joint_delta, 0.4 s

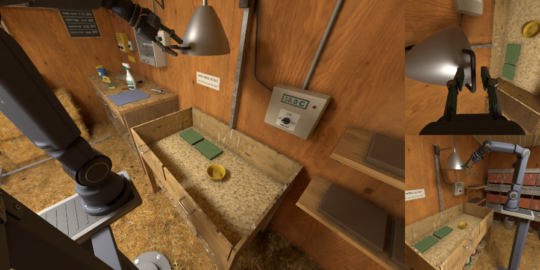R joints -19 -9 18 95 -41 57 -38, 505 149 760, 81 -12 -57, -57 -1 -82, 36. Camera 167 -394 814, 53 61 -59, 76 -65 0

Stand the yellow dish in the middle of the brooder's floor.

R488441516551511521518500
